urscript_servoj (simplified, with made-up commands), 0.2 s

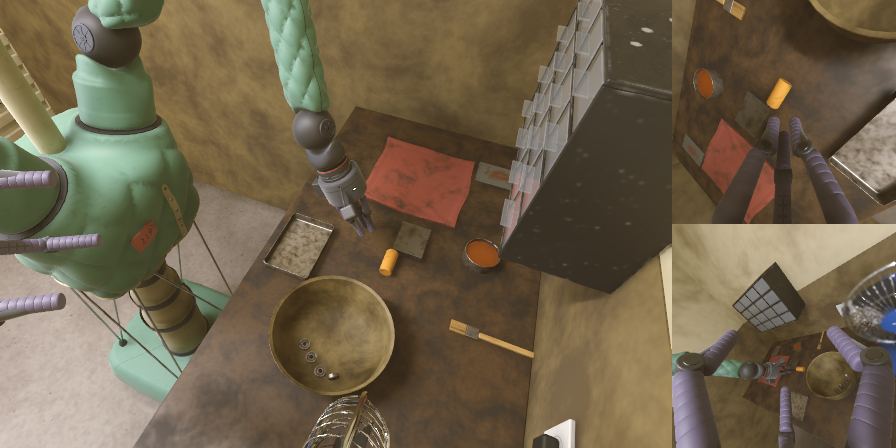R joints 37 -24 23 130 92 64 43, 438 -252 478, 83 55 -7, 54 -84 -12, 102. L joints -1 42 4 112 64 -18 76, 599 149 113, 48 -3 -88, -47 -85 -23, 14. Torso joints 357. Camera 727 -358 767, -22 58 -78, 92 38 2
right: servoj([0.6499, -0.4155, 0.3990, 2.2628, 1.6077, 1.1089, 0.7526])
right: rq_move(0)
left: servoj([-0.0089, 0.7302, 0.0704, 1.9595, 1.1199, -0.3154, 1.3212])
left: rq_move(219)
set_torso([0.357])

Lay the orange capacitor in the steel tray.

left: servoj([-0.0175, 0.7356, 0.0739, 1.9497, 1.1286, -0.3468, 1.3479])
